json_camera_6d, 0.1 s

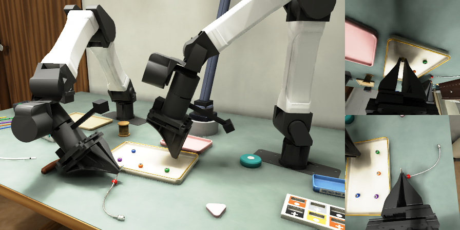R -122 114 600, 63 78 2, -32 28 -90, 2. L 10 93 689, -34 86 38, -29 29 -91, 11. Camera 319, 0 -96 -29
{"right": {"position": [-0.122, 0.114, 0.600], "rotation": [0.707, -0.563, -0.429, -0.322, 0.285, -0.903], "gripper": 0.002}, "left": {"position": [0.010, 0.093, 0.689], "rotation": [0.897, 0.416, -0.150, -0.287, 0.290, -0.913], "gripper": 0.011}}

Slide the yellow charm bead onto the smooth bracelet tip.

{"right": {"position": [-0.122, 0.114, 0.600], "rotation": [0.706, -0.562, -0.430, -0.322, 0.286, -0.903], "gripper": 0.000}, "left": {"position": [0.004, 0.081, 0.666], "rotation": [0.865, 0.494, -0.093, -0.283, 0.326, -0.902], "gripper": 0.011}}
